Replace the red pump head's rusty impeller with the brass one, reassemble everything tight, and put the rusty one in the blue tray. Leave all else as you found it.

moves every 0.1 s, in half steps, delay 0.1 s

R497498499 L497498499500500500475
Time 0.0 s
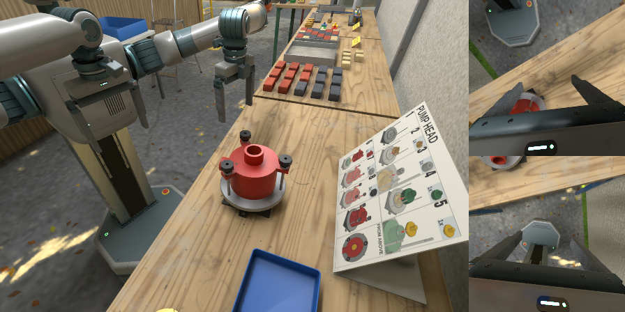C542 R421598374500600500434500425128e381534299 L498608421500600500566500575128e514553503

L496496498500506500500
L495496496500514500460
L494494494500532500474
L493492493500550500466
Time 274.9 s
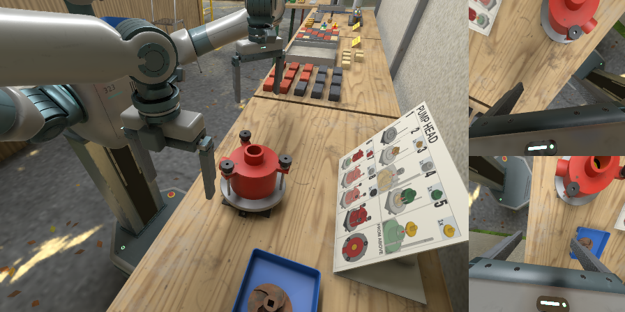C542 R469596328500600500594500466128e394514289 L515596424500600500407500463128e527550505

hold
hold
hold
hold
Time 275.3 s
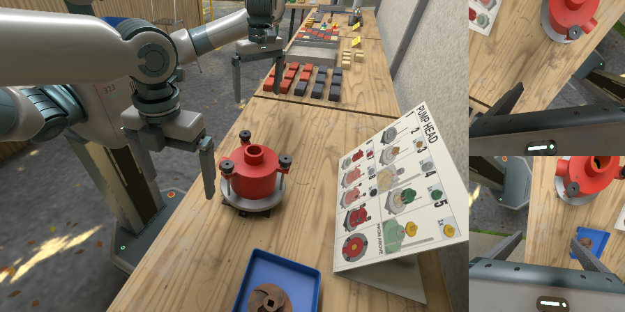C542 R469596328500600500594500466128e394514289 L515596424500600500407500463128e527550505

done
